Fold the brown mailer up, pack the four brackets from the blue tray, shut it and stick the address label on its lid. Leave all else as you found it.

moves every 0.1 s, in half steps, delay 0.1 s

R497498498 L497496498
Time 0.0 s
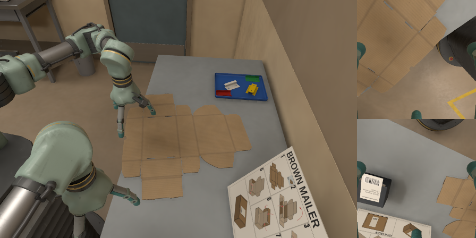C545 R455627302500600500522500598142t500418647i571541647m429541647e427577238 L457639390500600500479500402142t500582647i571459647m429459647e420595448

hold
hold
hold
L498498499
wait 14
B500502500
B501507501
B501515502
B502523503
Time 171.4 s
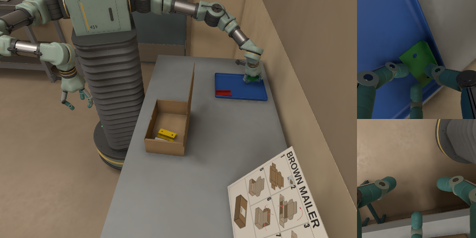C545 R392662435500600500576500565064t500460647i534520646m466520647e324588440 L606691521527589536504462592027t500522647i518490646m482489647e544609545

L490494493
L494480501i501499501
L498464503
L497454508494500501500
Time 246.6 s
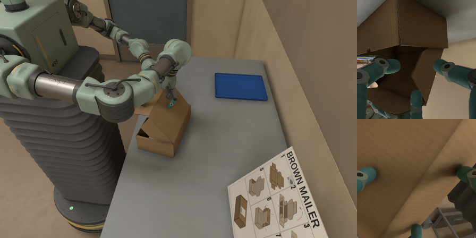C545 R476647426461592510412460525120t500432646i559534646m441534646e457596363 L479662472546542422567541561053t500535647i530483647m470483647e400632565

Rt500501501i499500500 L535406573505516514500
L533408517511526508500
L540422462519534501500e604506463
L554438430524540498500e635538425
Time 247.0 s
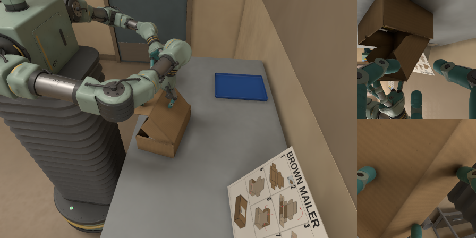C545 R476647426462592510412460525120t500432647i559534646m441534646e457596363 L485648480534548419572542555053t500535647i530483647m470482647e408623569

L568452408527544497500e661550393
L581464390531548495500e682524374
L587476378533554492500
L593490367534556488500
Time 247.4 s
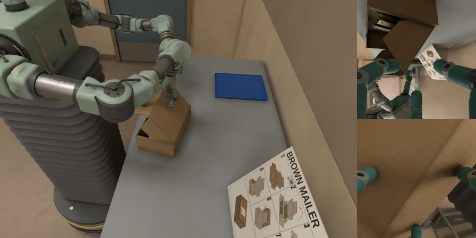C545 R476647426462592510412460525120t500432647i559534646m441534646e457596363 L497643464514560421586533540054t500535647i530483647m470482647e435628550

Ri501500500 L594504366533558485500
L592520364533558482500
L589540372533558479500
L581562383531558475500
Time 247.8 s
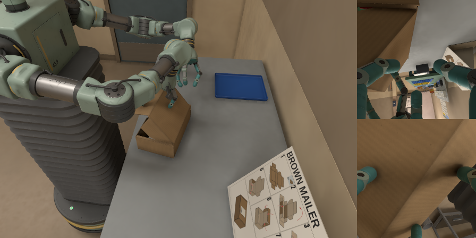C545 R476647426462592510412460525120t500432647i559534646m441534646e457596363 L512646442495573432597520514054t500535647i530483647m470482647e460618524

L570584398529556474500
L554602420525554473500
L537610443522548474500
L519598467517538477500
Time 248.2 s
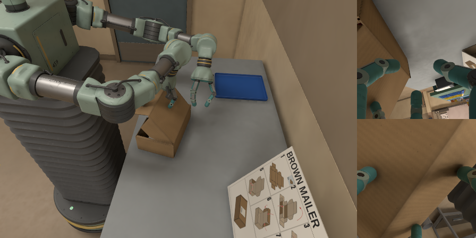C545 R476647426462592510412460525120t500432647i559534646m441534646e457596363 L522662428486583446599507485054t500535647i530483647m470482647e470611497

L505580484510528483500
L490568490
L478566489
L473566485
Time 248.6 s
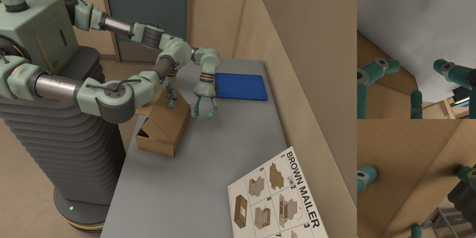C545 R476647426462592510412460525120t500432647i559534646m441534646e457596363 L522675425486586452596501473054t500535647i530483647m470482647e469614488

L473558485
L478540489
L486518495
hold
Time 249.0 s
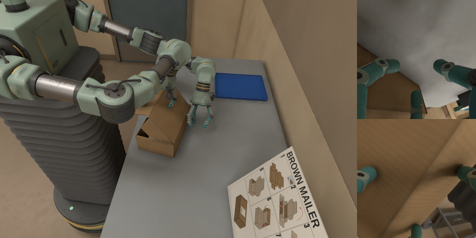C545 R476647426462592510412460525120t500432647i559534646m441534646e457596363 L519683423486586452596500473054t500535647i530483647m470482647e467619487

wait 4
L494496501
hold
hold
L489498502501502498500
R496500499 L482500504501504498500
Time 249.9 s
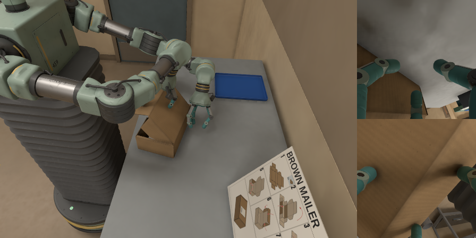C545 R476647426462592510412460525120t500432647i559534646m441534646e457596363 L519683423486586452596500473054t500535647i530483647m470482647e467619488

R494506501499502494500 L476504505500506500500
R494514505497504488500 L476504505500506500500
R491528508493506475500i499500500 L480502503
R488540509491506468500e494534495
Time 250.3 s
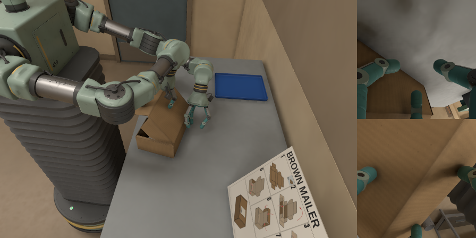C545 R476649427467594509410466527120t500433647i560535646m441534646e457598362 L516684424485587452595500470054t500535647i530483647m470482647e466621491

R487552508488504459500i499499501m500500501e492538494
R485558507486502455500t500499500e491540496 Li500498500
R489562504486502455500m500499501
R495556504488500459500i499499500m500498500 Li500498499
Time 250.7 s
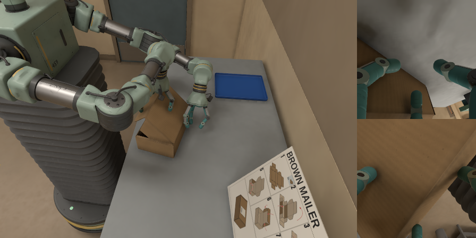C545 R474658427490599502405490530121t500432647i560535647m441535647e455603361 L516684424484587453595500469053t500535647i530484647m470482647e466621491

R500548500491500468500 Li500497499
R503536500493500475500i498499500
R504526498496500485500t500501500 Li501497500
R505518496497500490500i499498500m501497500 Li501497500
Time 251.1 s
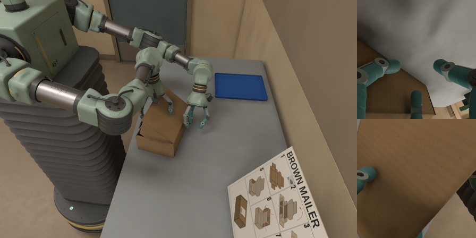C545 R475664427505600498405506530121t500431647i559535646m441535646e454606361 L516684424484587453595500469053t500535647i530483646m470482647e466621491

R504510498
Rm501497501
Li501497501
Rm501497501 Li501496501
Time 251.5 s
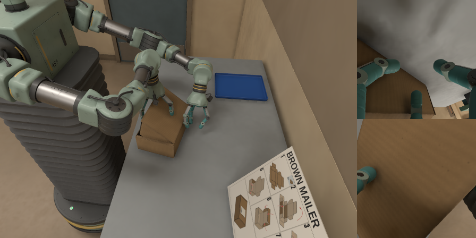C545 R476666427507600497405508530121t500432646i559534646m441535646e454607361 L516684424484587453595500469054t500535647i530483646m470482647e466621491

Ri499498501
hold
R498504499500500497500
R494510498498500493500 Li499498500
R490514500499500492500e502496501
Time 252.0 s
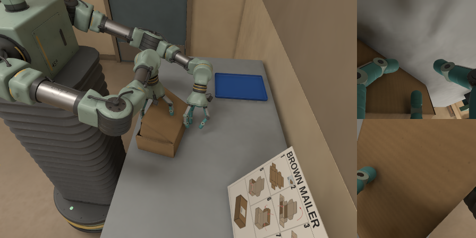C545 R476666427509600497405509530120t500432646i559534647m441534647e454607361 L516684424484587453595500469055t500535647i531482647m470482647e466621491

R487514501i499498500m502496500
R480510503498500499500
R472506504501500506500m502497501
R465504507502500511500t500503501 Li499498499
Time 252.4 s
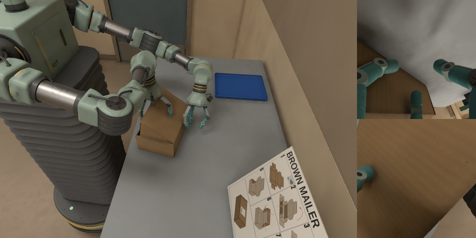C545 R474668428512599496405512530122t500428646i558533647m441533646e455606361 L516684424484587453595500469054t500535647i530482647m470482647e466621491

R464504508504500518500t500506501m502498501
R464508508505500521500t500510502 Li500501500
R468516509504500518500t500512502i500499500
R471524506504500515500t500514503 Li501502500
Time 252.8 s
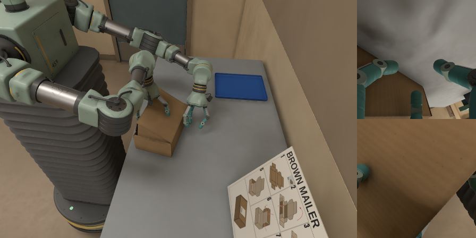C545 R469668429505600498405505530124t500423644i558533647m442533647e454608361 L516684424485587452595500470054t500535647i530481647m470482647e466621491

R474534505t500516504i501501500m500499500
R475538504t500520505m499502500 Li500501500
R479540502t500524505m499502499
R480540500t500521505i498500500m501500499
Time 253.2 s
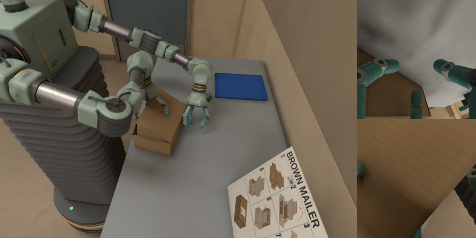C545 R468669430508600499405508531129t500417643i559533647m442533647e454609361 L516684424485587452595500470054t500535647i530482646m470482647e466621491

R483540500t500521505i491496501m508496501
Rt500520505i491495501
Rm506496501
Rt500521507
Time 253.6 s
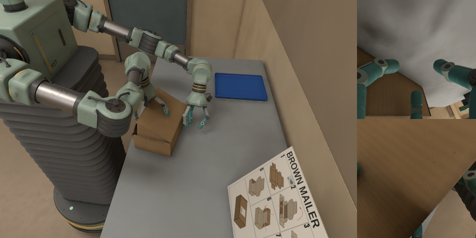C545 R467670430510600498405510531123t500414641i553531647m447532647e454610362 L515684424485587452595500470054t500535647i530482647m470482647e466621490

hold
Rt500522507i498498501
Rt500521507i501500500m500499500
R490528497502498521500t500520507i503501500m498501500
R498516496499498512500t500519507m497501500 L493498502
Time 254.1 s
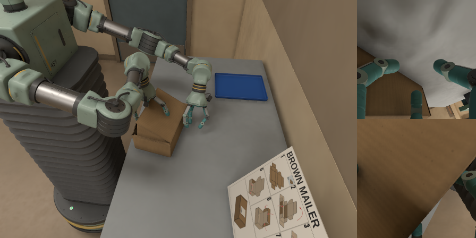C545 R467670430510599498405510531123t500413640i552531648m447531647e454610362 L515684424485587452595500470054t500535647i530482647m470482647e466621490

R505502494496498502500i503501500 L488498503
R510492493497498498500t500518506i503501500m497501500 L481500506
R510488493497498498500e506476499 L479498505
R509490494t500515504i499497500m502497501e506476499 L482496504
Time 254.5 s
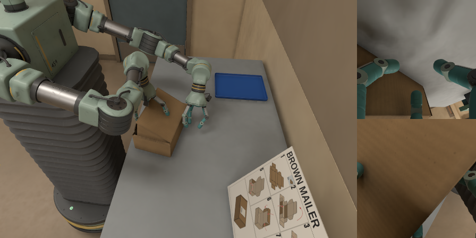C545 R469670430514599496406515530123t500421644i555534648m445534647e455607362 L514684425485587452595500470054t500535647i530482647m470482647e466622494

R506494495t500514503i495495500m506494501e506476499
hold
R501500498
R498504499
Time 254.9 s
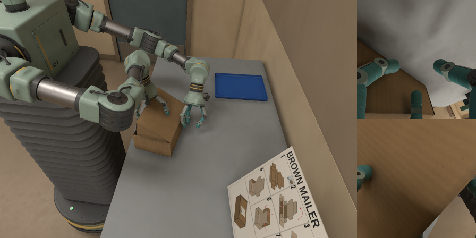C545 R470669429514599495406515530115t500428646i553532647m447532648e456604362 L513684425485587452595500470054t500535647i530483647m470482647e466623496

R496506499502500504500
R493506500t500507501i499498500m501498500 Li500499500
R493508500501500506500t500506501i501499500m499499500
R490508500502500507500t500505501i502500500m497500499
